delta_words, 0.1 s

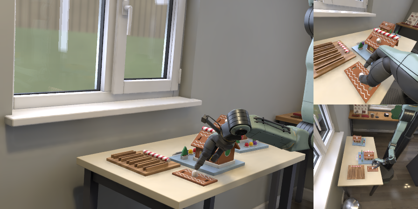R 193 442 1421, -46 88 11, 23 0 97, 18, tips 20 30 148, 21 82 150, 8 52 90, -14 48 80. Base. Camera 501, 1 17 99, 100 -8 0

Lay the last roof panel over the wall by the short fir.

R left 2 down 6 away 1 tipaway 0 close 1t500500500i500500500m500500500r500500500 B500500500
